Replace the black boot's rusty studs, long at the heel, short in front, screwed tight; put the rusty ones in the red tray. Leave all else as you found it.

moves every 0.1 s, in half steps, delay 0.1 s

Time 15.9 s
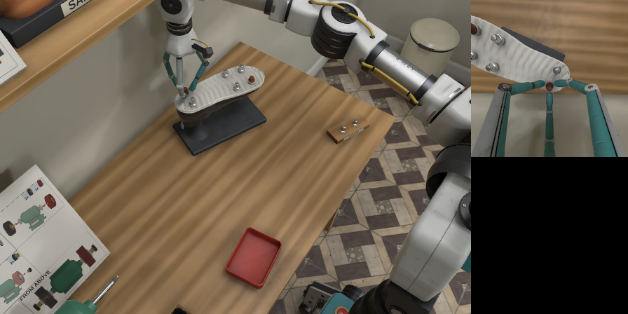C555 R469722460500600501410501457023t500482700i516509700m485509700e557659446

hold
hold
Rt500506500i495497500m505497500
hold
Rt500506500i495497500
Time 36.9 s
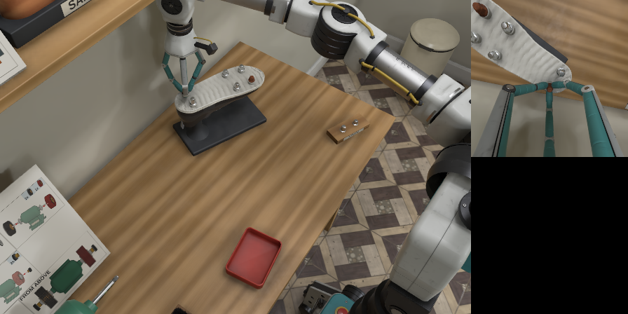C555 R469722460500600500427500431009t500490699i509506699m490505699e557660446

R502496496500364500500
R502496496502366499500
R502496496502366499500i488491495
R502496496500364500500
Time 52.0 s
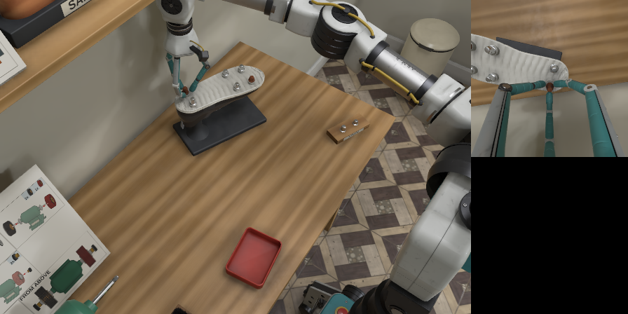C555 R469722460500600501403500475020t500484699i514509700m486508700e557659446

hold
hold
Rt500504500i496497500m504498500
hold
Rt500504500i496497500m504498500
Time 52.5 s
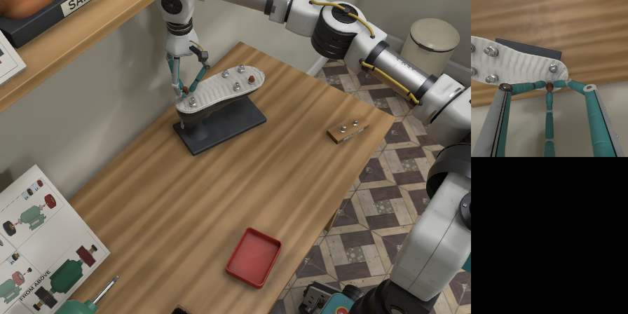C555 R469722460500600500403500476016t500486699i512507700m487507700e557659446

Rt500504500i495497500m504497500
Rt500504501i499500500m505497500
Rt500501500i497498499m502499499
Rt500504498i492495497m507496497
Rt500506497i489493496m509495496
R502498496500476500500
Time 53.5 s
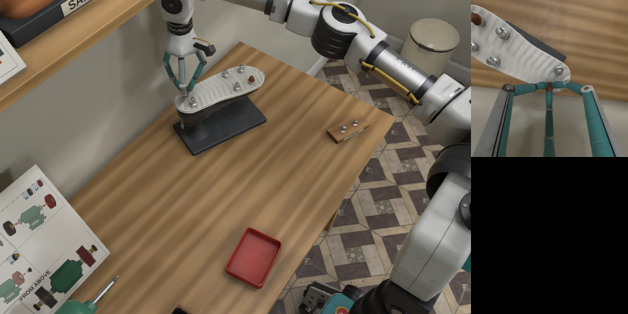C555 R469722460500600500420500439009t500489699i509506700m490505700e557659446

R502496496502368499500t500506498i490493496m510496496
R502496496500368500500t500507497i489492495m512495495
R502496496500368500500t500508497i488491495m513494495
R502496496500368500500
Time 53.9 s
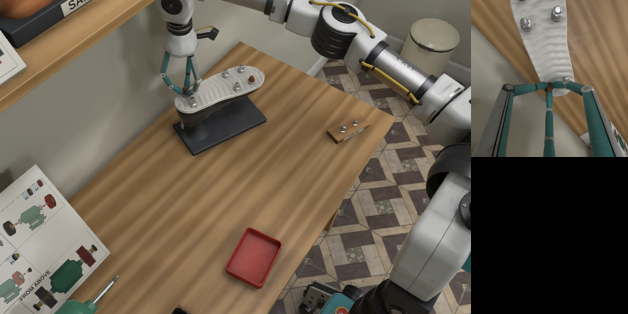C555 R469722460500600501487501401009t500489699i509506700m490505699e557659446

R503496498500366500500m513495495
R502494499502366499500i489492495
R500494497502368499500
R502494496502368499500
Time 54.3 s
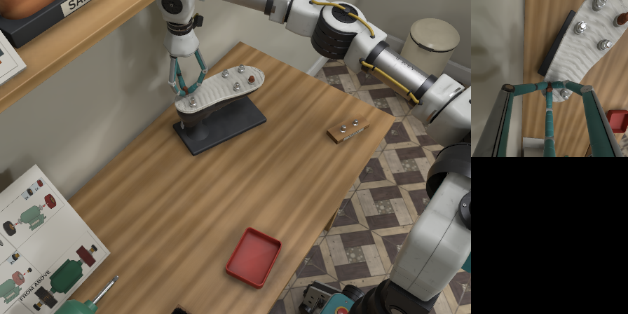C555 R469722460500600500562500421009t500489699i509506700m490505699e557660446

R502494496500368500500
R503494498500368500500
R502494496500368500500
R502494496500368500500
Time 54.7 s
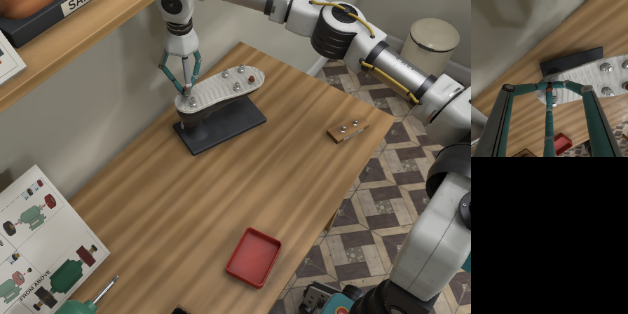C555 R469722460500600501599500488009t500489699i509505700m490505699e557660446

R502494496500368500500
R502494496500368500500
R502494496502368499500
R502494496502366499500
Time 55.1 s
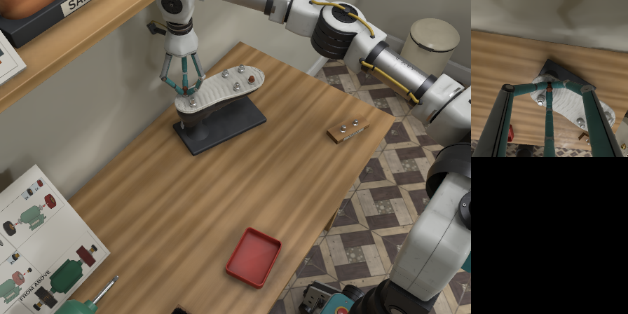C555 R469722460500600500578500562009t500489699i509505700m490505699e557660446

R502494496500366500500
R503494498499368498500
R503494498499368498500
R502494496500368500500
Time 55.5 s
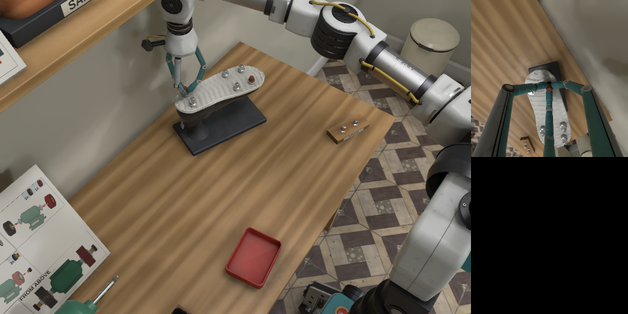C555 R469722460500600500510500599009t500489699i510505700m491505699e557660446

R502494496500368500500
R502494496500392500500
R500498497502434499500
R500500497500470500500
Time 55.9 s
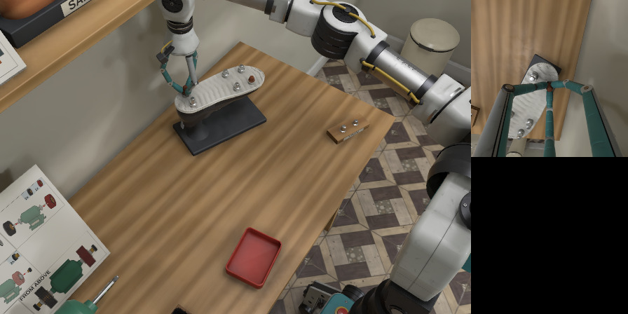C555 R469721461500600500442500582009t500489699i510505700m491506699e557659446

hold
R502498496500498500500
hold
hold
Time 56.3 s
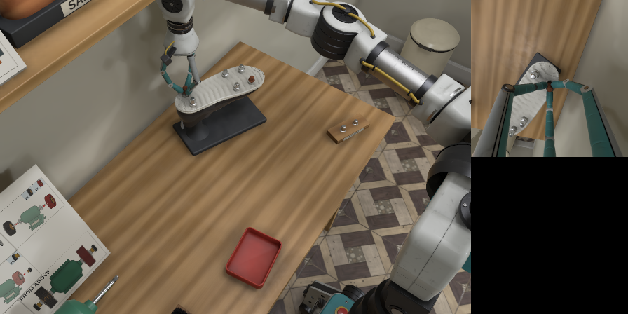C555 R469721461500600500436500577009t500489699i510505700m491506699e557660446

R502494496
R502492496i487494495m511493496
R502488496
R500488497
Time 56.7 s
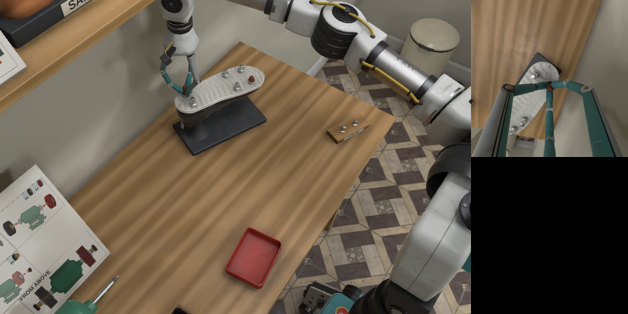C555 R469721460500600501436500577009t500489699i510505700m491505699e557659446

R500488497
R500490497
hold
hold
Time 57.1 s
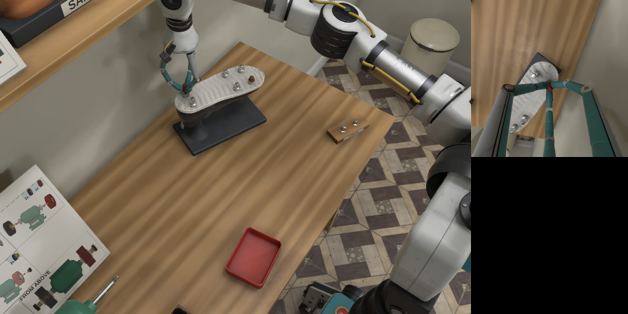C555 R469719461500600501436500577009t500489699i510505700m491505699e557659445

hold
R509480493500500503500
R519466488499498506500
R541464478497496512500
R563476467495494519500e606500585
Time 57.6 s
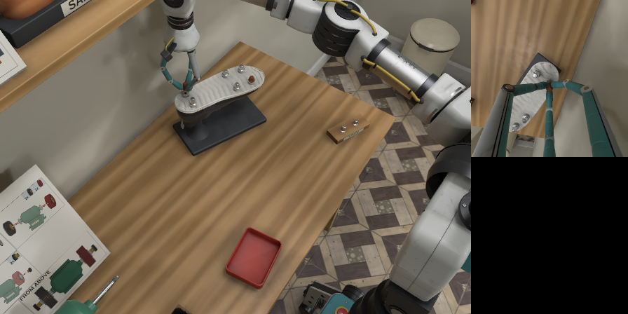C555 R470717460499600500436499577009t500489699i510505700m491505699e559657447

R581486458491492527500
R601492447490490533500
R611498437488488537500
R615506423487488538500
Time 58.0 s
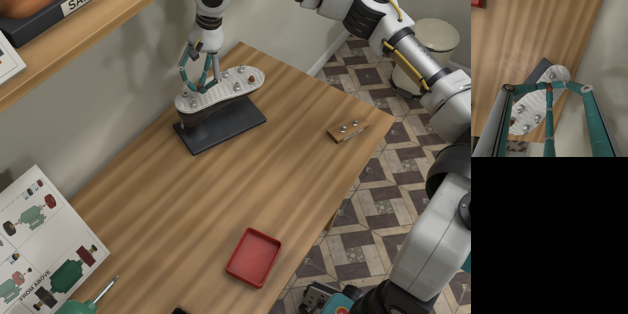C555 R481714454484599497433492574009t500489699i510505700m491505699e581658464

R607514410487488538500
R589524396487488533500
R570532385489488529500
R553542378490490523500e571536511
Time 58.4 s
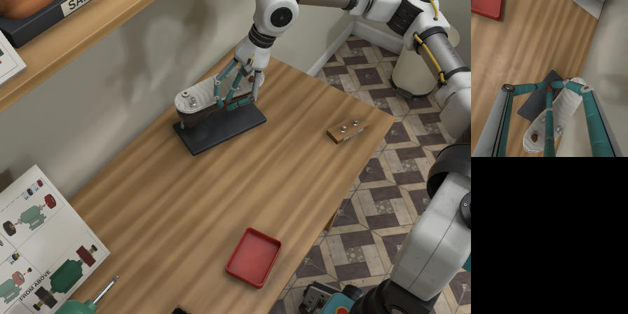C555 R499716440462592489432481570009t500489699i510505700m491505699e608667474

R540546375493492521500
R531548373493494518500t500506498i491495496m509495496
R525550372494494515500i491496497m508495497
R518552373495494514500
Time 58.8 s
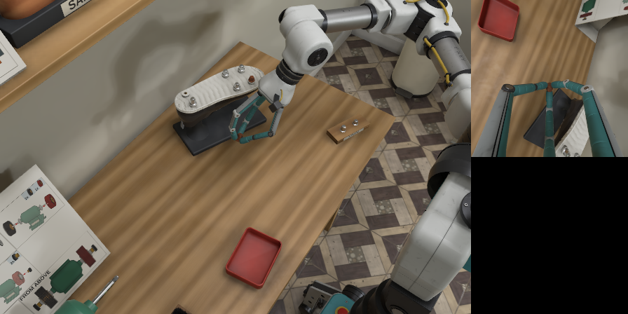C555 R506723419451586483431474568009t500489699i510505700m491505699e617672476

R513552373494494512500
R509552374496496511500t500505498
R506552374496496511500
R503554374497496510500
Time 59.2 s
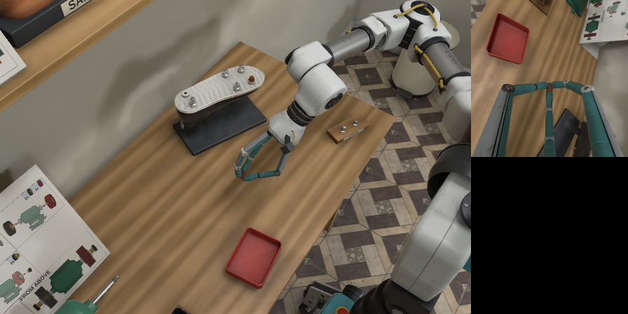C555 R508732397445581479431471567009t500489699i510506700m490505700e610677475

R501554373497496510500
R499556374499498508500
R496554377498498507500
R496550384498498507500
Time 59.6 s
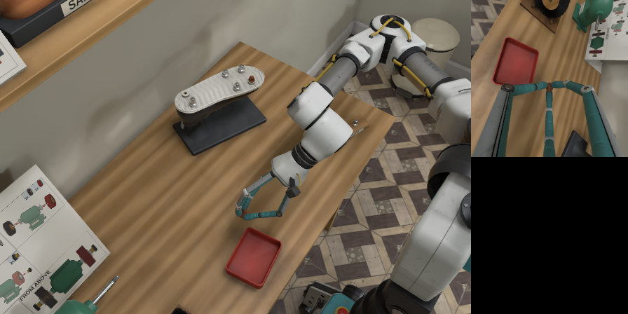C555 R509742376441578477432468566009t500489699i510506700m490505699e594686470

R497544398498498507500e422554449
R499534420e442540461
R499522443
R498510468500500503500i492495497m509496497
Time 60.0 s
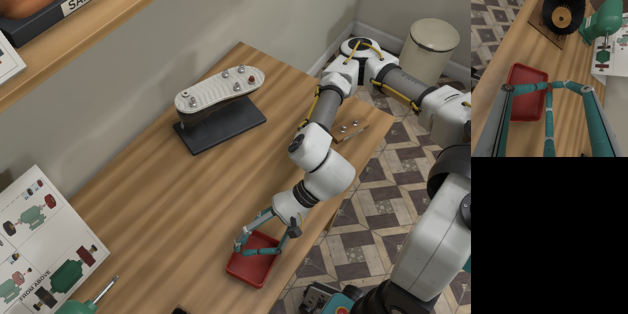C555 R508750358439575475432467566009t500489699i510506700m490505699e578695460

R499504486
hold
hold
hold
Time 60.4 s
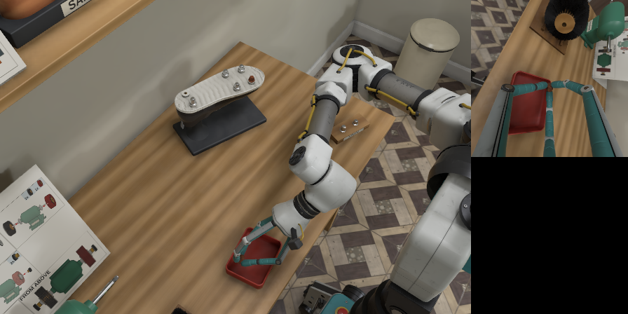C555 R508752354438574475433466566009t500489699i510505700m491505699e575697458

hold
hold
R499500498
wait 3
R502504499
R502510499
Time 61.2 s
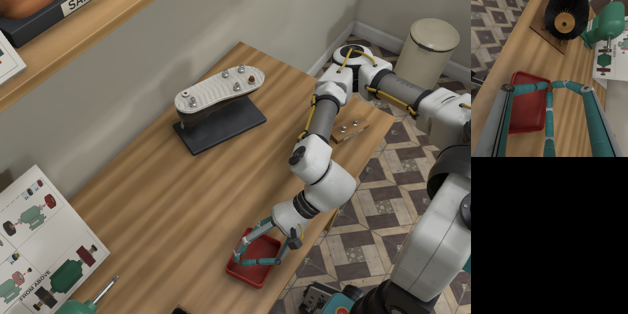C555 R508752354438574475433466566009t500489699i510505700m491505699e575697458

R502514499
R502516499
R500516497
R500514497
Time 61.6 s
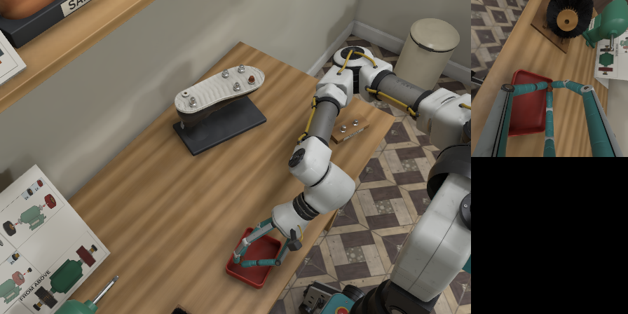C555 R508754354438574475433466566009t500489699i510505700m491505699e576699458

R500514497
R502514499
R500516500
R500516500t500505499i491495497
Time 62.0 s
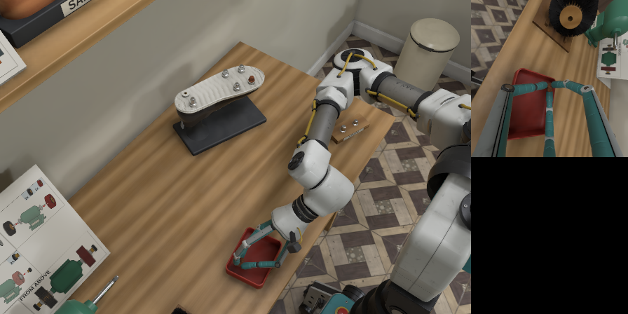C555 R508757354438574475433466566009t500489699i510505700m491505699e577701458

R499516498m508495496
R500516497
R500516497
R502514499
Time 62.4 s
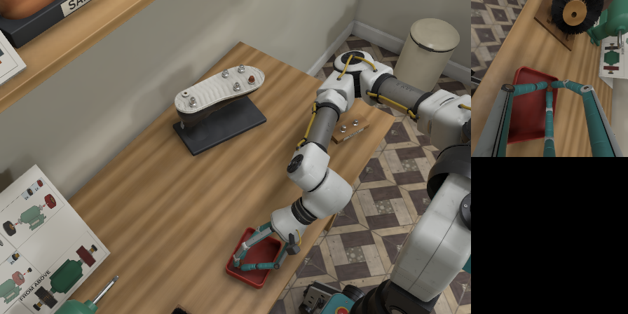C555 R508760355438574475433466566009t500488699i510505700m491505699e578702458

hold
R502504499
R500500497
hold
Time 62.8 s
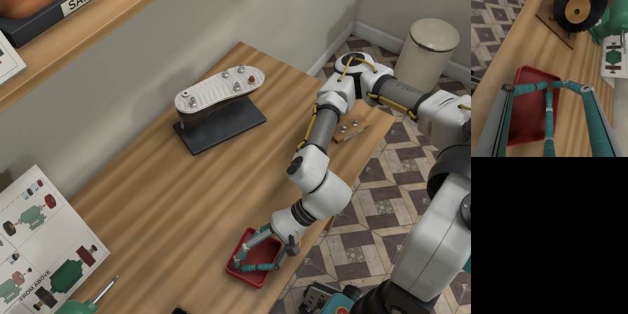C555 R508762355438574475433466566009t500488699i510505700m491505699e579704458

hold
Rt500503499i495498498m504498499
Rt500499500i500500501m500500501
Ri501500500m499500500
Rt500498500i502501500m499501499
Rt500498500i502501499m498501499
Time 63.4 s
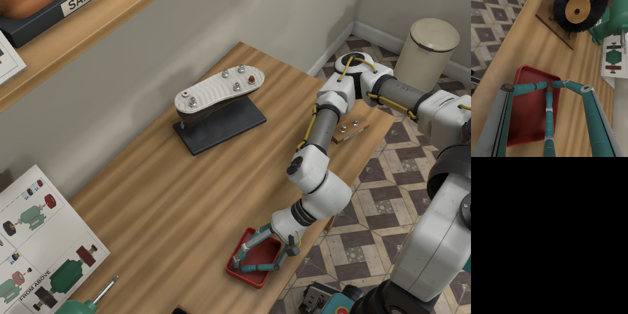C555 R508762355438574475433466566012t500487699i511506701m489505700e579704458

Rt500497500i502502500m498502500
Rt500498500i503502500m498502500
Rm498501500
Rm498501500
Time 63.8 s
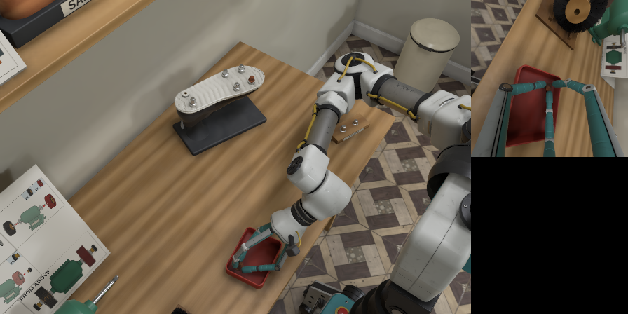C555 R508762355438574475433466566017t500484699i513507700m487507699e579704458

hold
Rt500499500
hold
hold
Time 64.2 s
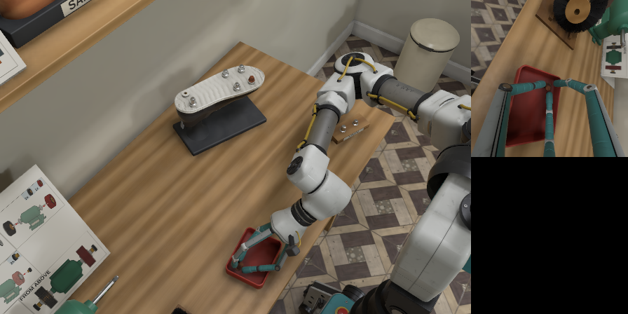C555 R508762355438574475433466566020t500484699i515508700m486508699e579704458

hold
R500496497t500499500i500501499m499501500
R500480497t500496500i503502499m496503500
R501460502
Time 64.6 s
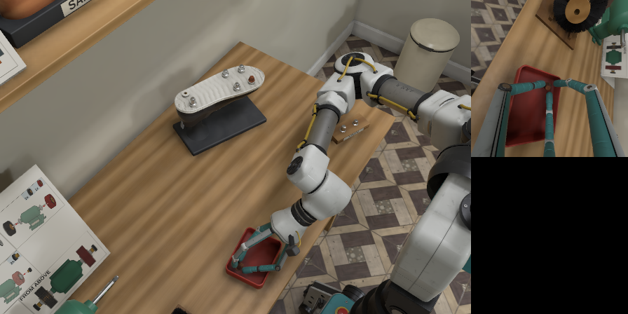C555 R508762355438574475433466566021t500483699i515508699m485508699e579704458

R500438520i503502500
R499430544
R500442578
R502464604499500498500
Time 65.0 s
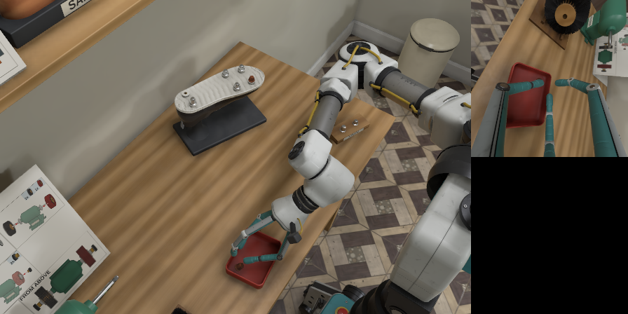C555 R508752360438574475433466566029t500479699i518510699m482511699e580697461

R506482622499502498500
R511490625499504496500
R524492623499508493500
R539492616499512488500
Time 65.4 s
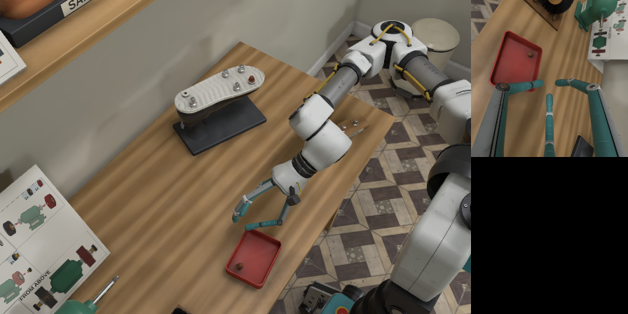C555 R509749381439575476433467567029t500479699i518510699m482511699e599689471

R554492610499516486500e622460520
R566492605501520482500
R574490599500524477500
R579490596499526476500
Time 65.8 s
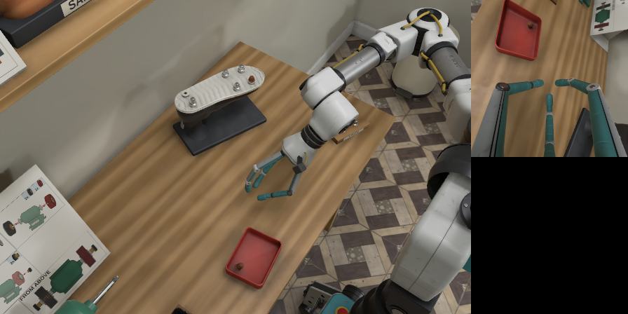C555 R518748401444580481438473573029t500479699i518510699m482511699e620682476

R583492590499526476500
R586492588500526474500
R589492585499528473500
R590490584498530471500e589476481
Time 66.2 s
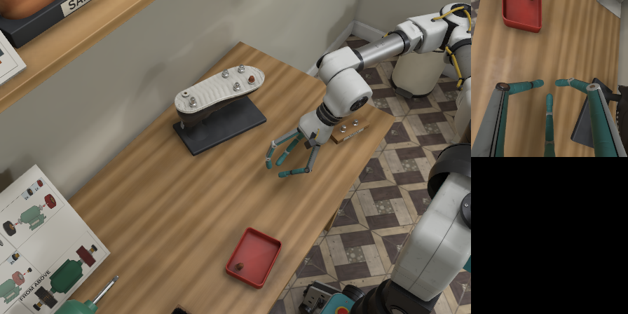C555 R533747418454588489447482583029t500479699i518510699m482511699e638678475

R594490582498530471500
R592490580499530473500
R594492579501530472500
R592492580500530470500
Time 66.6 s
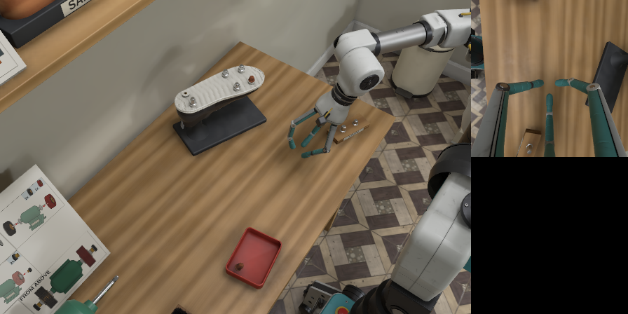C555 R550746434467594495460491591029t500479699i518510699m482511699e654674472

R594492579500530470500
R594492582500530470500
R594494582500530470500
R592496580498530471500
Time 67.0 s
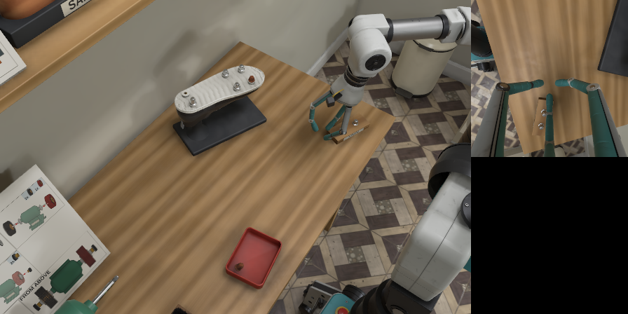C555 R567746449483599499477497597029t500479699i518510699m482511699e665673468

R583508572500528474500
R572522561500524477500
R549534540501516484500
R527536522
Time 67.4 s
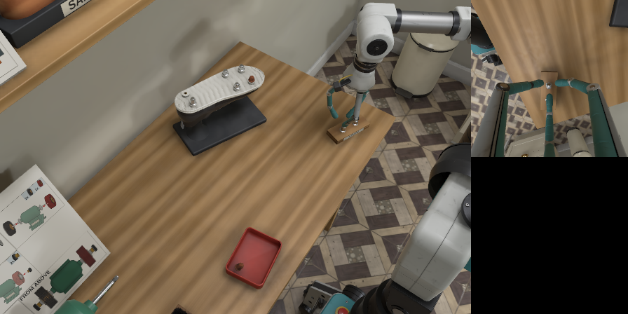C555 R582748462498600500492500600029t500479699i518510699m482511699e672673465

R511526507
hold
R500502497502500499500
hold
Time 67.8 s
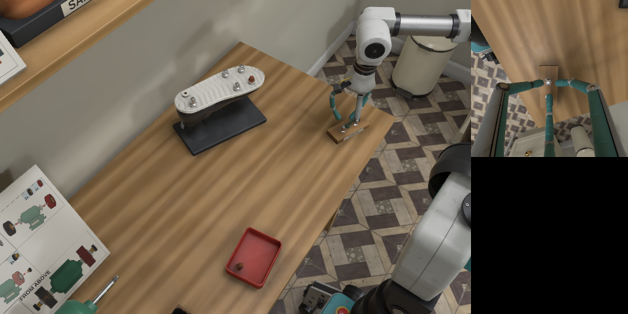C555 R585753464500600500494500600029t500479699i518510699m482511699e673674464

hold
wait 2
R498496497
hold
R498496497
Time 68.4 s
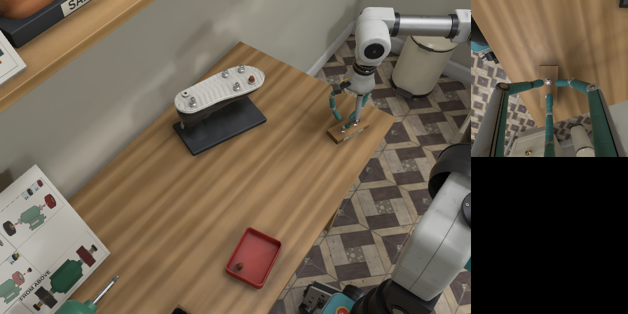C555 R585753464500600500494500600029t500479699i518510699m482511699e673674464

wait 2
R500500497
R499504496t500505499i494497499m505497499
R501508494t500502500i499499500m501499500
R501510494t500502500i498499500m502499500
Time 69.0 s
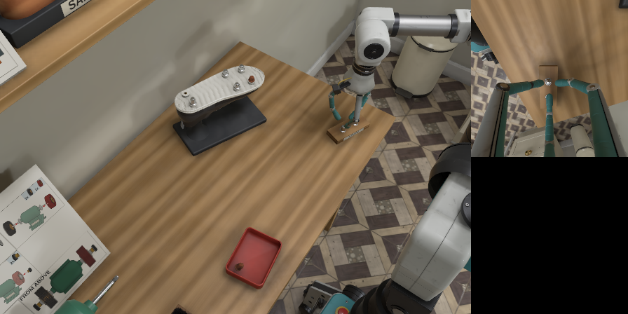C555 R584753464500600500494500600027t500480699i517510699m482510699e673674464

R501510494t500505499i494496498m507496498
R501510494t500501500i499499500m501500500
R501512494t500499501i502501501m499500501
R502512496m496502502
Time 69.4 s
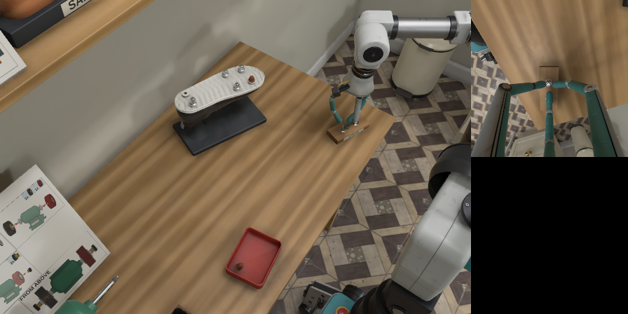C555 R584755463500600500494500600015t500485698i512507698m488507698e672674464

R500512497
R500510497
R500510497
R500510497
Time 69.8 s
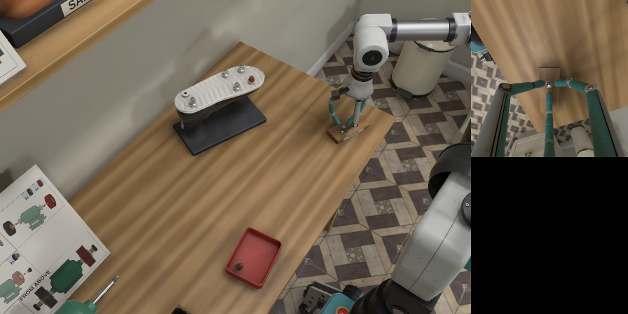C555 R585758463500600500494500600023t500482700i516509700m484509700e672675464

R500510497
R500512497
R500510497
R500506497
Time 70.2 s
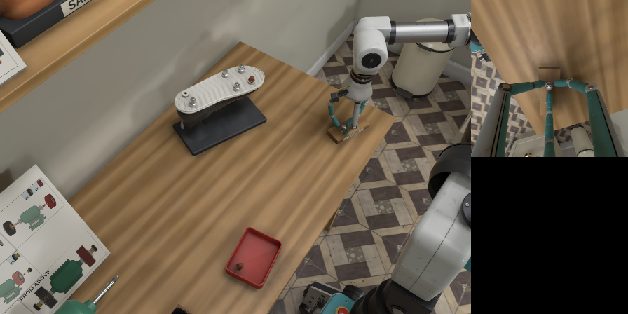C555 R585760463500600500494500600023t500482700i516509700m484509700e672675465

R499502496
R499502496
R500502497
R500498497t500499500
hold
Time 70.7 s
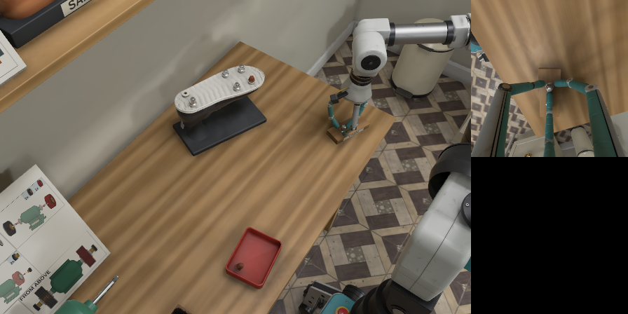C555 R585761463500600500494500600023t500482700i516509699m484509700e672675465

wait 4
R500494497
R499492496
hold
hold
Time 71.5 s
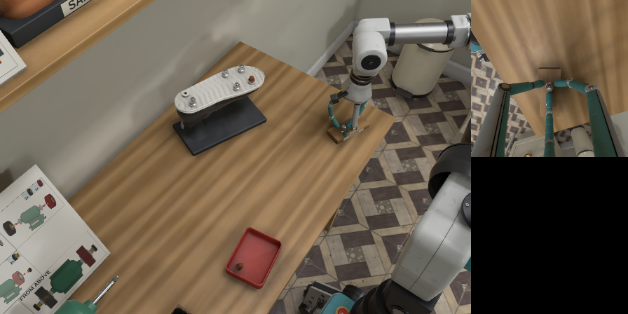C555 R585761463500600500494500600024t500481700i516509700m484509700e672675465

R499496498
hold
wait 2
R500498497t500505500i496497500m505497500
hold
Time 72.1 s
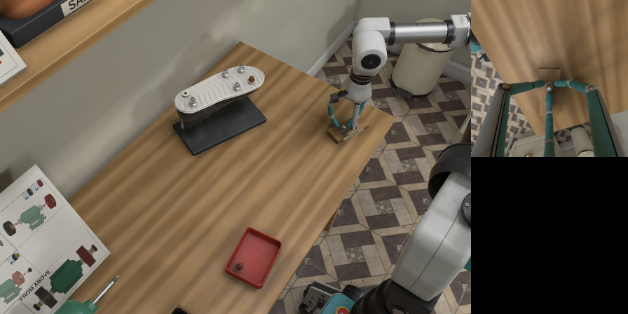C555 R584760463500600500494500600024t500482700i516509700m484509700e672675465

Rt500506500i495497500
Rt500506500i495498500m505497500
Rt500505500i495498500m505498500
Rt500501500i495497500m501500500
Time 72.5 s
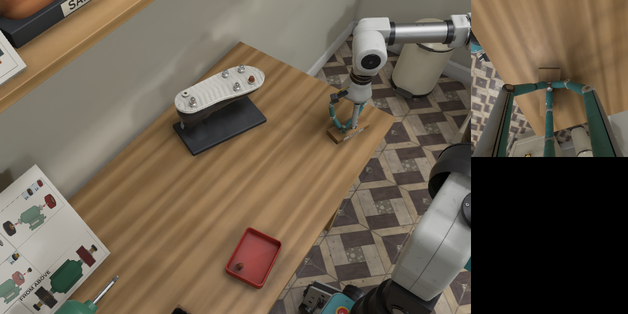C555 R585760463500600500494500600011t500489700i511506700m490506700e672675465

Rt500504498i495497497m505497497
Rt500508496i490494495m510493495
Rm511494495
Rt500507498i492495497m509495497
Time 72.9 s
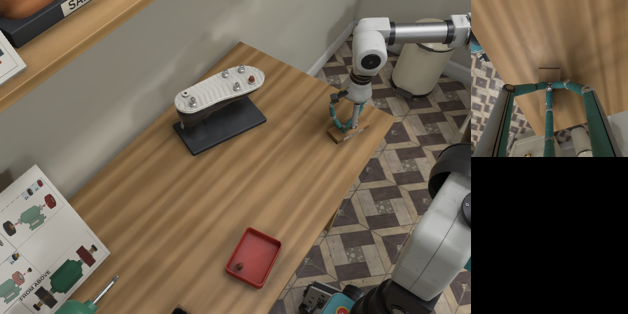C555 R585760463500600500494500600009t500490699i510506699m490505699e672675465

hold
R500500497
hold
Ri491495497
